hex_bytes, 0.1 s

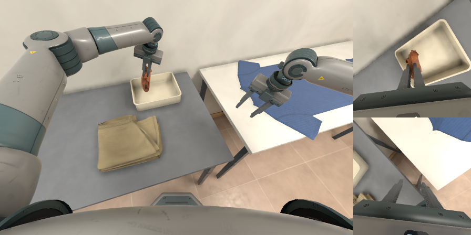R 314 494 392, -17 98 12, 79 21 -57, 64. L -174 494 653, -29 94 19, 95 31 -8, 10. Base. Head 0 54. Camera 1472, 0 82 58, 100 0 0

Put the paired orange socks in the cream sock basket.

8008008008008008008027E57E588A800800800F5A800800800800800
